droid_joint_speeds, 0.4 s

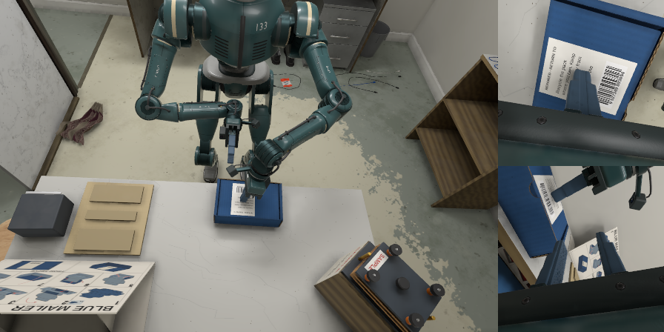R joints 51 18 -98 115 -42 -101 2, 453 -16 912, 100 -3 0, 0 0 100, 41. L joints 78 18 -80 71 77 -74 -39, 590 31 879, 21 -24 -95, -98 -1 -21, 0. Torso joints 349. Base. Camera 966 -38 1687, -52 9 -85, 1 99 10

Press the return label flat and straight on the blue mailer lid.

[-0.01, 0.03, 0.01, 0.03, -0.02, 0.01, -0.01, 0.63, -0.02, 0.17, 0.00, 0.44, -0.06, -0.06, 0.27, 1.00, 0.003, 0.000, 0.000, 0.000]
